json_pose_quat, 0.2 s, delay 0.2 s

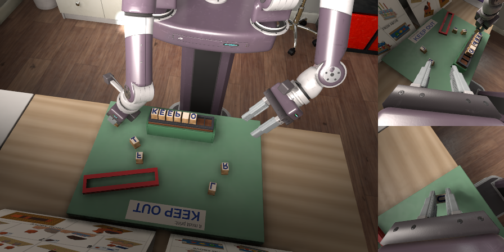R 384 -271 55, -20 -48 -85, -92 38 0, 25. L 443 143 181, 31 -66 -69, -90 -43 0, 48. Base. Camera 899 -1 765, -59 -3 -81, -13 99 5
{"right": {"position": [0.384, -0.271, 0.055], "rotation": [0.224, 0.535, -0.801, 0.151], "gripper": 0.025}, "left": {"position": [0.443, 0.143, 0.181], "rotation": [0.213, 0.776, -0.491, 0.333], "gripper": 0.048}, "base": [0.000, 0.000, 0.000]}

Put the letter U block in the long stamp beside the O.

{"right": {"position": [0.384, -0.270, 0.075], "rotation": [0.217, 0.542, -0.798, 0.153], "gripper": 0.021}}
